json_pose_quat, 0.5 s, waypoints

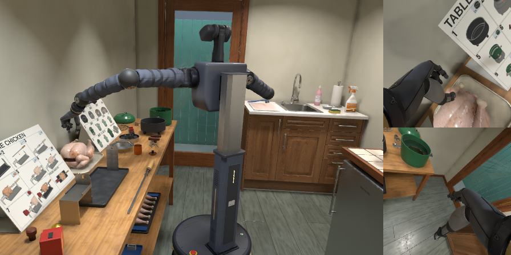R 491 -350 259, 0 0 -100, 99 17 0, 96, tips 15 -12 123, 21 106 124, 4 106 125, -13 107 122, -28 104 102. L 310 772 160, 0 0 -100, -83 -56 0, 27, tips 15 -18 124, 15 -76 125, 6 -44 75, -10 -40 66, -21 -39 60. Base. Camera -1261 950 613, 82 -50 -27, -51 -86 4
{"right": {"position": [0.491, -0.350, 0.259], "rotation": [0.000, -0.643, -0.765, 0.000], "gripper": 0.096, "thumb": [0.015, -0.012, 0.123], "index": [0.021, 0.106, 0.124], "middle": [0.004, 0.106, 0.125], "ring": [-0.013, 0.107, 0.122], "little": [-0.028, 0.104, 0.102]}, "left": {"position": [0.310, 0.772, 0.160], "rotation": [0.002, 0.884, -0.467, 0.001], "gripper": 0.027, "thumb": [0.015, -0.018, 0.124], "index": [0.015, -0.076, 0.125], "middle": [0.006, -0.044, 0.075], "ring": [-0.010, -0.040, 0.066], "little": [-0.021, -0.039, 0.060]}, "base": [0.000, 0.000, 0.000]}

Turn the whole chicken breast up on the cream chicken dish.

{"right": {"position": [0.490, -0.350, 0.259], "rotation": [0.001, -0.641, -0.767, 0.002]}, "left": {"position": [0.310, 0.772, 0.147], "rotation": [-0.001, 0.884, -0.467, 0.000], "middle": [0.006, -0.044, 0.074]}, "base": [0.001, 0.000, -0.001]}
